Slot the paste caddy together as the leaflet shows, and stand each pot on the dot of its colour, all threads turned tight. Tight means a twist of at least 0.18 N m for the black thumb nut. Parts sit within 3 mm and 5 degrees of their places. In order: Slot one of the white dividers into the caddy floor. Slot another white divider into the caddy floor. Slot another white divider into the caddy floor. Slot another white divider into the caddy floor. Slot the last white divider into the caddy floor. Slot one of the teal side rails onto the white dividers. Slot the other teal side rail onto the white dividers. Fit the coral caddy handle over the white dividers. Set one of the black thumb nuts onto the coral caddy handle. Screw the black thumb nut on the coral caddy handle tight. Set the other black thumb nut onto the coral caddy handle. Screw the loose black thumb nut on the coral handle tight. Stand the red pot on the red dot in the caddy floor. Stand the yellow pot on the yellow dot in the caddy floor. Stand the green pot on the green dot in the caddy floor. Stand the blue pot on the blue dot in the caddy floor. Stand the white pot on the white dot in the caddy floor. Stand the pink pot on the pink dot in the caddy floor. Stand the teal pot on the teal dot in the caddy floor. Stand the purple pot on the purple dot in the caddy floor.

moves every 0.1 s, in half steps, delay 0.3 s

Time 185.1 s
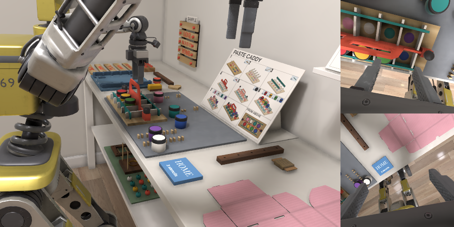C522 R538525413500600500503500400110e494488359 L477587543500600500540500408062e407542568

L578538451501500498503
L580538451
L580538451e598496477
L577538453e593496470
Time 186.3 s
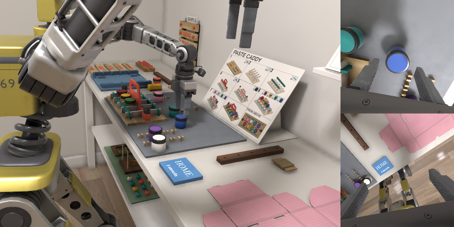C522 R538525413500600500503500400110e494488359 L519607517500600500540500408064e463538560

L500514500
L498530499
L498534499
L500530500
L502518501
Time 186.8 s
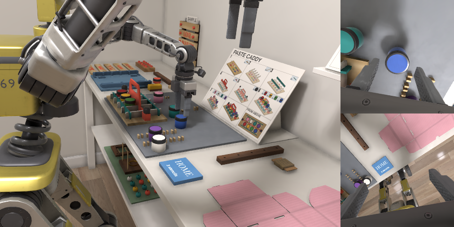C522 R538525413500600500503500400110e494488359 L519608517500600500540500408064e463538560

hold
hold
L500498500500500500480
hold
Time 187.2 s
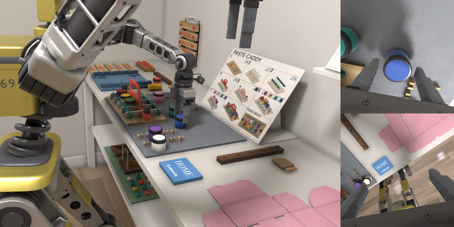C522 R538525413500600500503500400110e494488359 L519614517500600500540500408064e463541559

L500500500
hold
hold
hold
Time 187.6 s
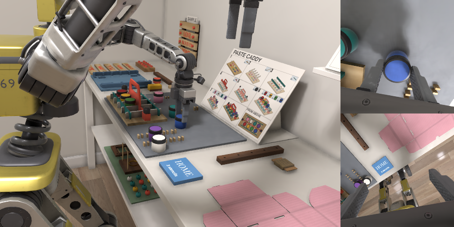C522 R538525413500600500503500400110e494488359 L519614517500600500540500408047e463541559

L498476501
L491452504
L472438511
L449440519
L430450529
L418464534
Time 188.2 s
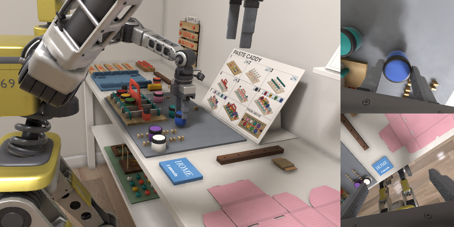C522 R538525413500600500503500400110e494488359 L518609517500600500540500408047e462539560

L412476534
L411484536
L411492536
L411498536
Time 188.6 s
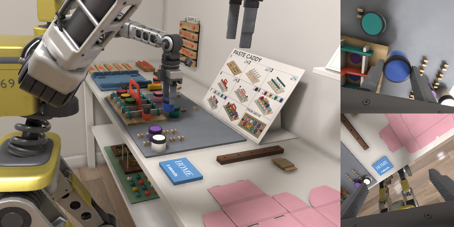C522 R538525413500600500503500400110e494488359 L504598523500600500540500408047e447536567

L414504534
L421512532
L444524522
L472534511
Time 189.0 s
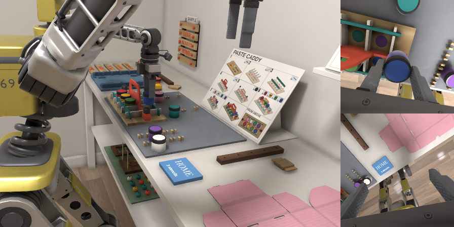C522 R538525413500600500503500400110e494488359 L485596531501600500540500408047e424539570

L491526504
L498512501
hold
hold
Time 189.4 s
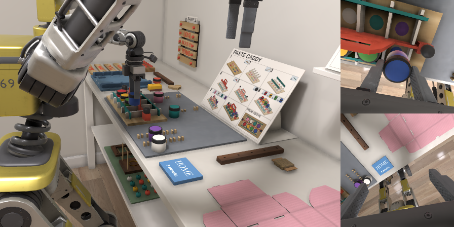C522 R538525413500600500503500400110e494488359 L473601536500600500540500408047e408542568

hold
L504506501
L506512502
L504518501
L500522500
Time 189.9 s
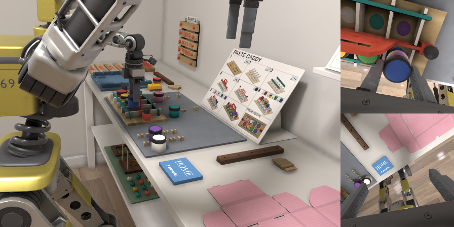C522 R538525413500600500503500400110e494488359 L472602536500600500540500408047e408542568

L500524500
L500524500
L500522500
L500518500500498500504
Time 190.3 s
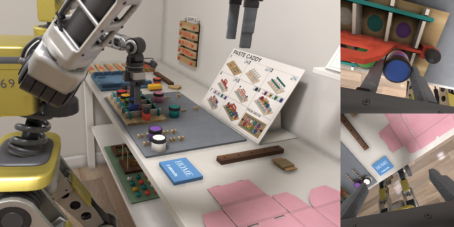C522 R538525413500600500503500400110e494488359 L473606536500600500540500408047e409542568

L500510500
hold
hold
hold
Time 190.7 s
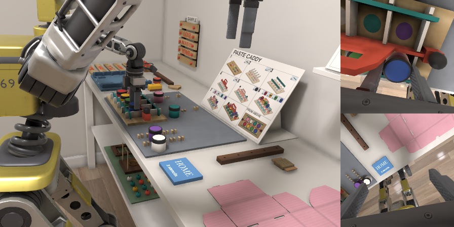C522 R538525413500600500503500400110e494488359 L473611536500600500541500409051e410543569

hold
L500474500
L502450494500500500503
L513452466500496500500
L526468437500490500504
Re500498500 L533488416500488500500e601480509
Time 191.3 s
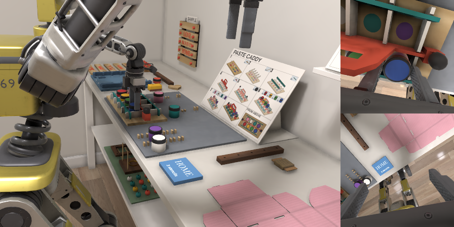C522 R538525413500600500503500400110e494488359 L473609536500600500541500409051e410542569

L538502407500486500504
L539506405500486500500
L537508402498484499500
L539508403498484499500
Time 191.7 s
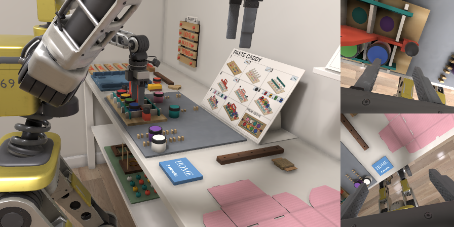C522 R538525413500600500503500400110e494488359 L478602524500600500546500411058e423540570

L539508403500486500500
L539508403500486500500e618496441
L537508402498484499503e606496432
L536508406498484499500
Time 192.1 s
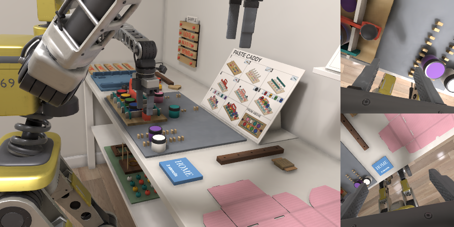C522 R538525413500600500503500400110e494488359 L486604503500600500556500417062e451537565

L535508410500486500500
L528506427500490500500
L521504446498492499500
L512504472
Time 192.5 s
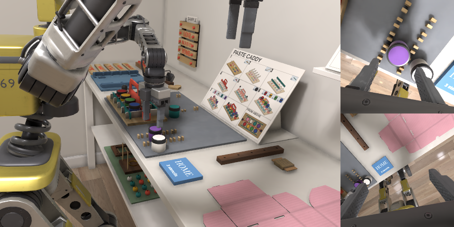C522 R538525413500600500503500400110e494488359 L494605482500600500565500424065e475537550

L505504491
hold
hold
hold
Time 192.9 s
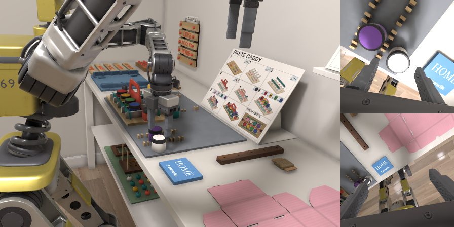C522 R538525413500600500503500400110e493488359 L499607470499600500569500428065e485539540

L500514500
L500528500
L500534500
L500530500
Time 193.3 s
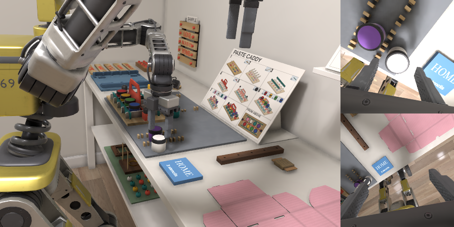C522 R538525413500600500503500400110e494488359 L499607470500600500569500428065e485539540

L500518500
L500506500
hold
L500500500500500500480
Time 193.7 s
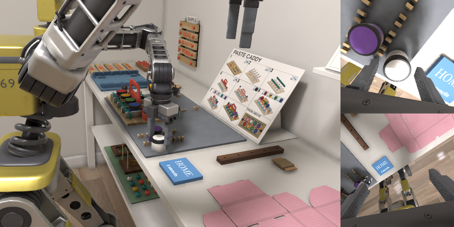C522 R538525413500600500503500400110e494488359 L499614470500600500569500428065e485542539

hold
hold
hold
hold
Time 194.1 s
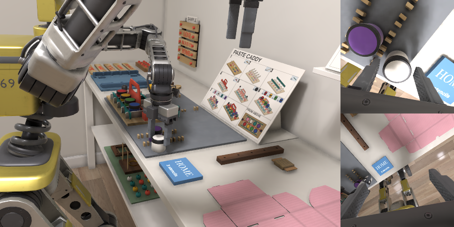C522 R538525413500600500503500400110e494488359 L499614470500600500569500428048e485543539

hold
L500472500
L499444504e494462507
Re498496501 L495426519500502500500
L491424541500504500500
L485440571500506500500
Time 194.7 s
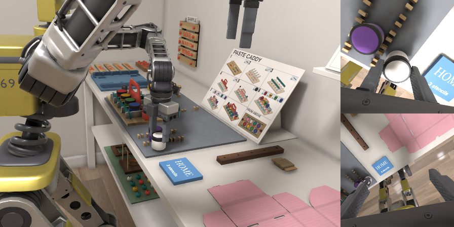C522 R538525413500600500503500400110e494488359 L499610470500600500569500428047e485542539

L477462591500510500500
L475470599500510500500
L474472601502510501500
L477472599502510501500
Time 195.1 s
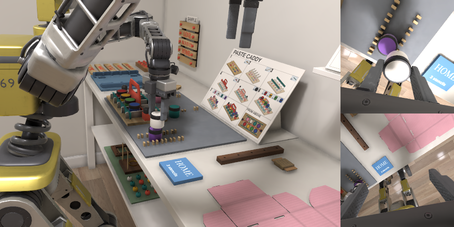C522 R538525412500600500503500400110e493488359 L496596481500600500567500425047e477532548

L477472599500510500500
L476472601500510500500
L476470601502510501500
L477470599501510502500
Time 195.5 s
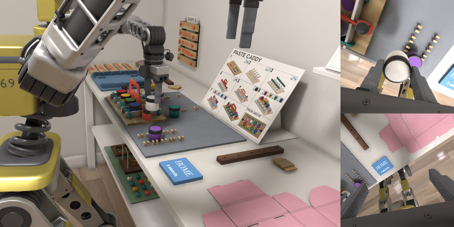C522 R538525413500600500503500400110e493488359 L491590503500600500561500420047e455532563

L477472599501510502500
L476472601500510500500
L476472601500510500500
L477470599502510501500
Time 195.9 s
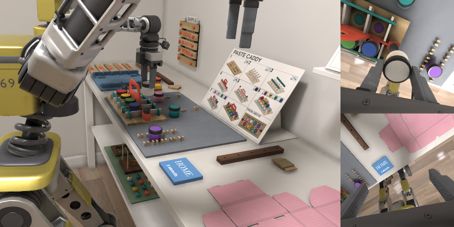C522 R538525413500600500503500400110e493488359 L486584525500600500554500416047e432535569

L479472600502510501500
L478474602502512501500
L477482599502512501500
L481508584502508501500
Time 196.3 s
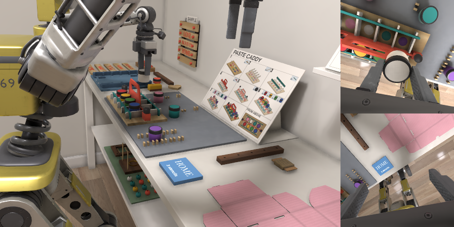C522 R538525413500600500503500400110e493488359 L481577547500600499548500412047e416539569

L484538564500506500500
L491560539
L497572518e483510493
L501576504e489510495
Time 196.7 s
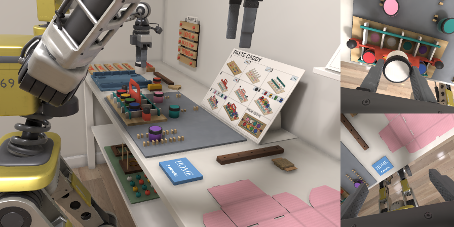C522 R538525413500600500503500400110e493488359 L476577566500600500542500409047e407541568

L500576500e493506496
L500568500e495502496
L501556498
L501532498
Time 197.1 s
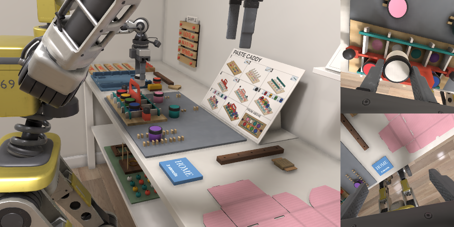C522 R538525413500600500503500400110e493488359 L475592570500600499541500409047e404543567

L500512500
hold
hold
hold
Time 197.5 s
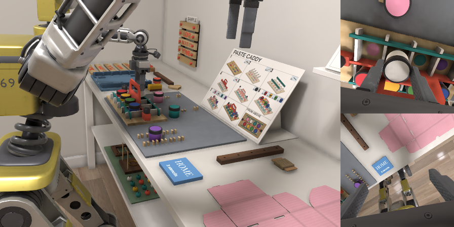C522 R538525413500600500503500400110e493488359 L475602570499600500541500409047e403543567

L499504498
L497510497500502500500
L496518499
L498522499
L500524500
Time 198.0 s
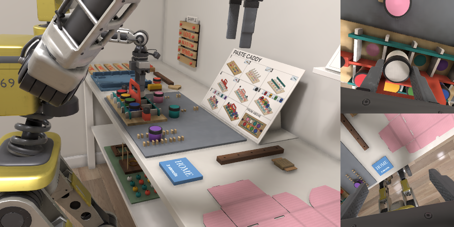C522 R538525413500600500503500400110e493488359 L475603570500600500541500409047e403543567

L500524500
L500522500
L500518500500500500503
L500510500
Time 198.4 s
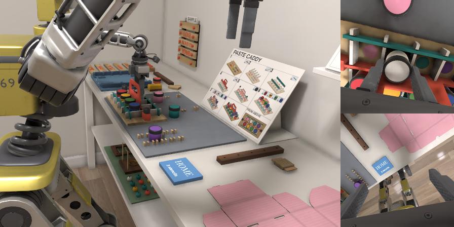C522 R538525413500600500503500400110e493488359 L475608570500600500540500408047e403543567

hold
hold
hold
hold
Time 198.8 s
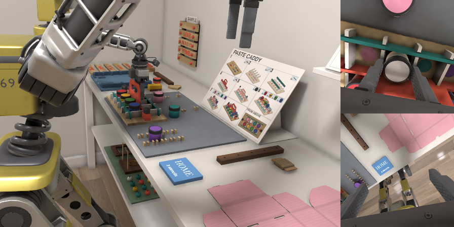C522 R538525413500600500503500400110e493488359 L474611570500600500540500408050e404543567

L502474501
L509450506500500500510
L532456525
L559478543500498500503
L574500554
L574514554
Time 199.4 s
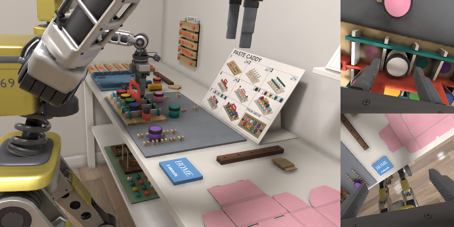C522 R538525413500600500503500400110e493488359 L476605571500600500540500408060e404543567

L562516546
L546514535502500499500
L526510519
L509506506
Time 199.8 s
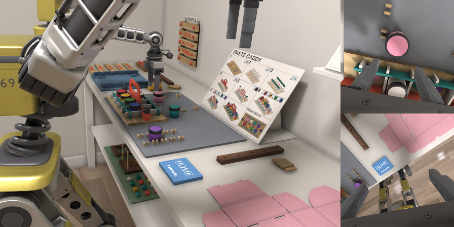C522 R538525413500600500503500400110e493488359 L491605582499600499541499409064e419541570

hold
hold
hold
L498514499
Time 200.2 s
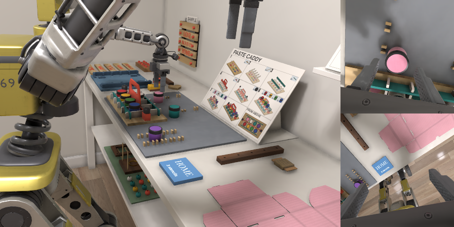C522 R538525413500600500503500400110e493488359 L496607585500600500541500409064e426541570

L498528499e502498501
L498534499e506500502
L500530500e506502502
L500518500e504504501
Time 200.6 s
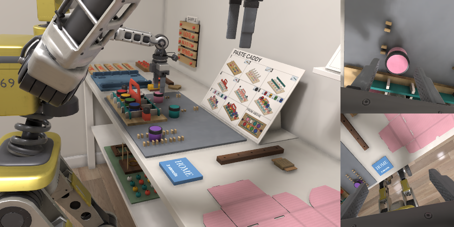C522 R538525413500600500503500400110e493488359 L496609585500600500541500409064e426541570

Le501500502
L500500500
L500500500500500500481
hold
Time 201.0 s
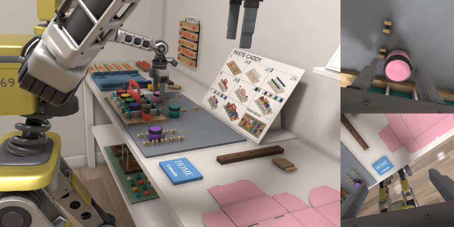C522 R538525413500600500503500400110e493488359 L496614586500600500541500409064e427541570

hold
hold
hold
hold
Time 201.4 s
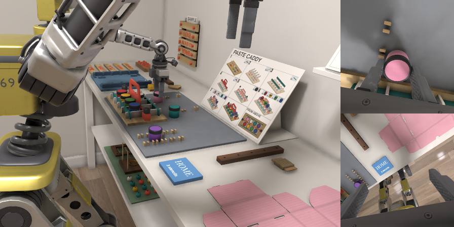C522 R538525413500600500503500400110e493488359 L496614586500600500541500409047e427541570

L498472499
L490444499
L463432498
L433438496
L410462494
L404490494
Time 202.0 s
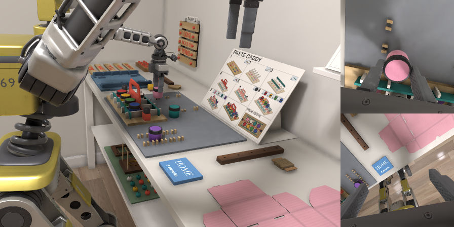C522 R538525413500600500503500400110e493488359 L494606585500600500541500409047e425540570

L416510496
L439516496e443520480
L468512497e470514490
L490506499
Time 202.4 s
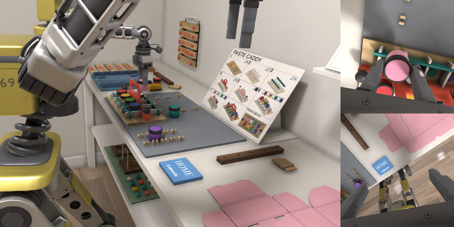C522 R538525413500600500503500400110e493488359 L475600584500600501541500409047e407542568

hold
hold
hold
L498506499
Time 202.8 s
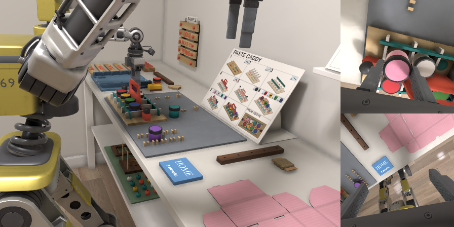C522 R538525413500600500503500400110e493488359 L469602584500600500541500409047e399544565

L497514497500502500500
L497518497
L498520499
L500524500
L500526500
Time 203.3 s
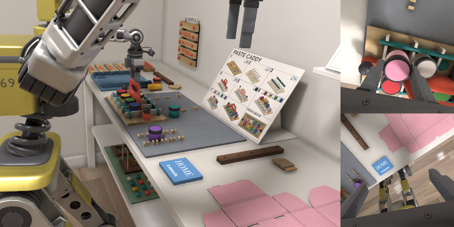C522 R538525413500600500503500400110e493488359 L468604584500600500540500408047e399544565

L500522500
L500518500500500500503
L502510501
hold
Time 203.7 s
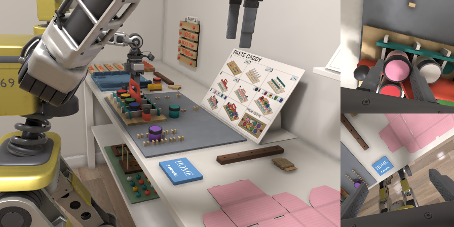C522 R538525413500600500503500400110e493488359 L468609583500600500540500408047e399544565

L500500500
hold
hold
L500472500
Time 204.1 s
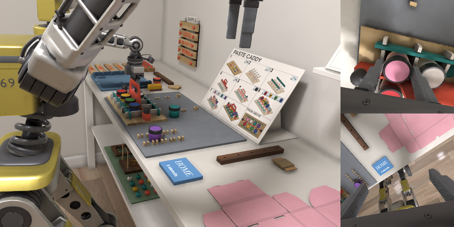C522 R538525413500600500503500400110e493488359 L468611583500600500540500408050e400544566

L505448495500500500505
L528452474
L552470452500500500507
L569490436
L575504429500498500503
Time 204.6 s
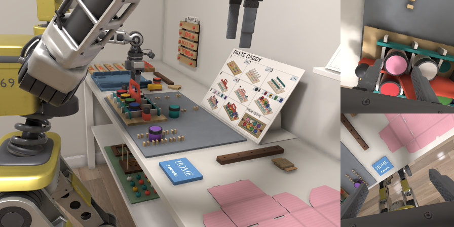C522 R538525413500600500503500400110e493488359 L469604583500600500540500408055e399544565

L577510430
L577510430
L577510430
Re500500500 L577510430e592484498
